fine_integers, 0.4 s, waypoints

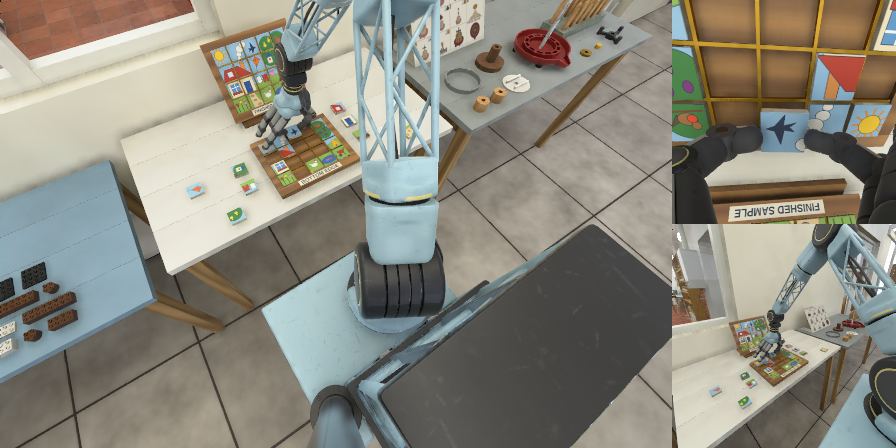R 719 -125 47, 10 11 -99, 3 99 11, 39, tips 0 -33 158, 30 117 163, 0 30 160, -30 113 166. Camera -7 168 804, 38 -25 -89, -55 -83 0
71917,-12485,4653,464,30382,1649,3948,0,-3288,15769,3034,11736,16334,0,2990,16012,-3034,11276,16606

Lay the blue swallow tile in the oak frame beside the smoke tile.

71910,-12447,3351,459,30424,1525,2458,0,-3154,15694,3034,11772,16363,0,2624,15914,-3034,11241,16629
